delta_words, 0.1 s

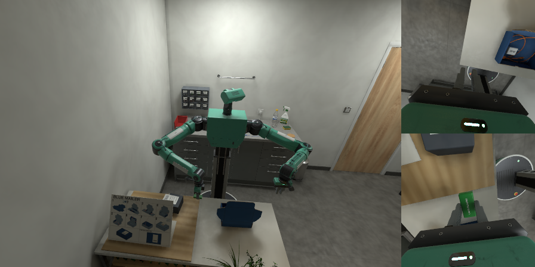R 7 1092 988, 0 100 1, 15 -1 99, 31. L 572 980 932, 1 100 9, -100 0 5, 16. Base. Camera 2122, 1 49 87, 100 -2 0

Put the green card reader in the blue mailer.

R right 64 down 3 near 19 ccw 2 close 6 L right 0 B500500500
